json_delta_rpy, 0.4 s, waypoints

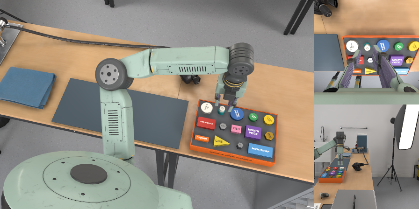R 591 -249 115, 0 0 -100, -1 -100 0, 32. Camera 88 -147 1000, 45 12 -89, 22 -98 -2

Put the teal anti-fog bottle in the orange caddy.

{"arm": {"position": {"x": -52.5, "y": 36.7, "z": 37.1}, "rotation": {"roll": 0.4, "pitch": 0.2, "yaw": 0.0}, "grip": 0.73}}
